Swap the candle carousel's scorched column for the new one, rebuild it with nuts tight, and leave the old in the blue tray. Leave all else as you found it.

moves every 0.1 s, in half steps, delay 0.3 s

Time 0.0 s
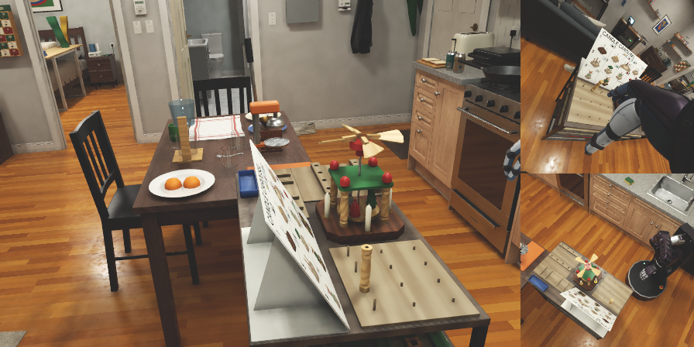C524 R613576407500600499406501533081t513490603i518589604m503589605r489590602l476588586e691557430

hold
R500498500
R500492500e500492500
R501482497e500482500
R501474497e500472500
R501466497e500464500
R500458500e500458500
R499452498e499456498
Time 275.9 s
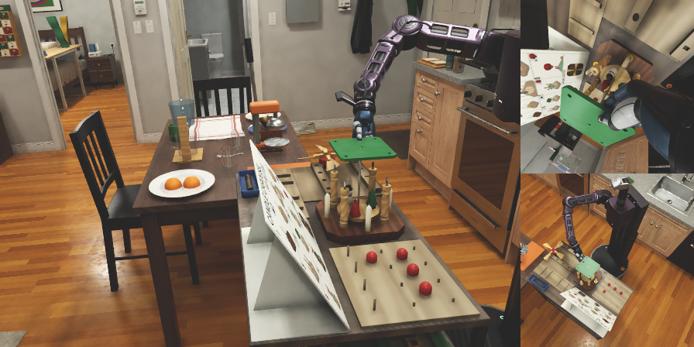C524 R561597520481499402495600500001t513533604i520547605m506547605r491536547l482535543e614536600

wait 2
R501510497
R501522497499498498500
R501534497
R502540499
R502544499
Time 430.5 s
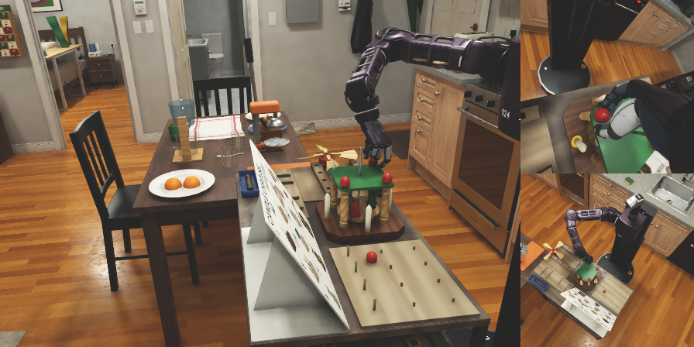C524 R572612520481597518569526433034t512516604i520562605m505562605r492534555l482533550e595542578

R502498504503382501500e485452448
R501498502503382501500e490458454
R501498502502384499500e494472468
R499500503502400499500e498480479
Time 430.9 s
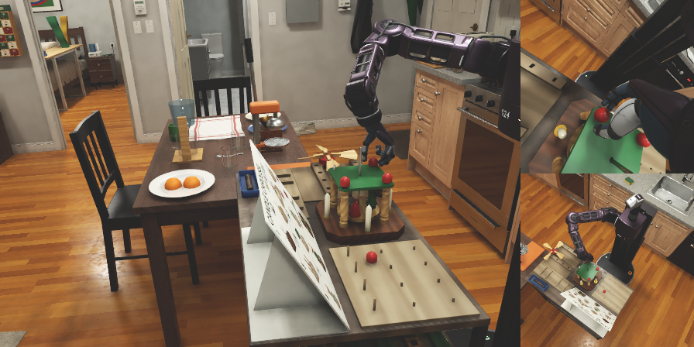C524 R572612520474597498596526506034t512516604i520562605m505562605r492534555l482533550e590534567

R500500500500422500500
R502498499500456500500
R501498497500482500500
hold
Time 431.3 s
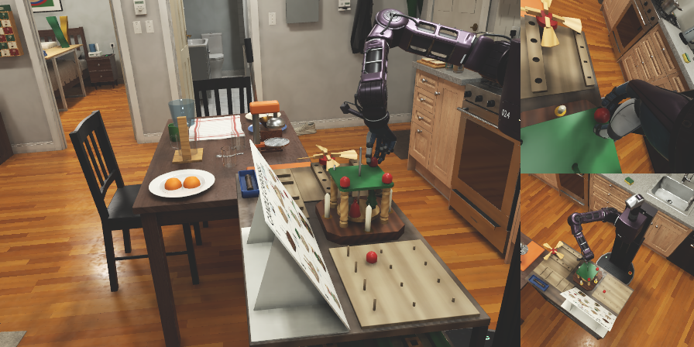C524 R572612520482597482569526568034t512516604i520562605m505562605r492534555l482533550e589528560

R501500497
hold
Rt500505500i500495500m500495500
hold
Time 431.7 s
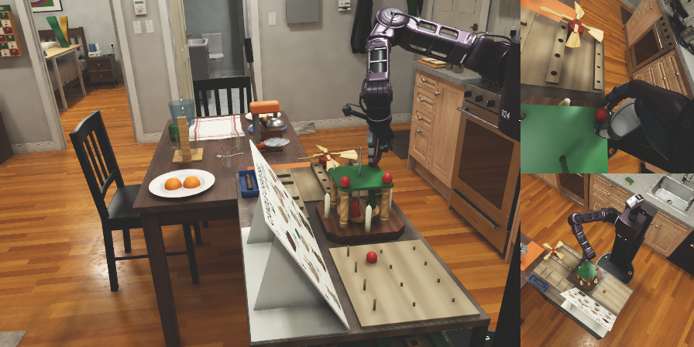C524 R572612520487597477547526584034t512516604i520562605m505562605r492534555l482533550e589528560

Rt500505500i500494500m500495500
Rt500504500i500494500m500495500
Rt500504500i500494500m500495500
Rt500504500i500499500m500499500
Rt500504499i499497499m500498499
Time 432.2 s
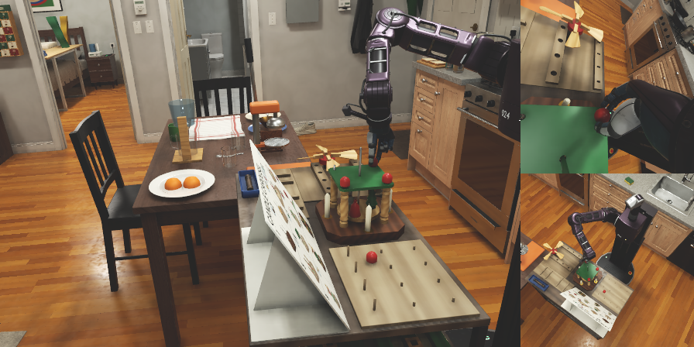C524 R572612520487597477548526584025t512520604i520558605m505558605r492534555l482533550e589528560

Rt501507498i499496498m500497498r500500498l501500498
R501500497500512500500
R503500497500534500500t501508498i499494498m500495498r500500497
R505498496500566500500i499494499l500500498e500504504
R504500494500596500500r500500498
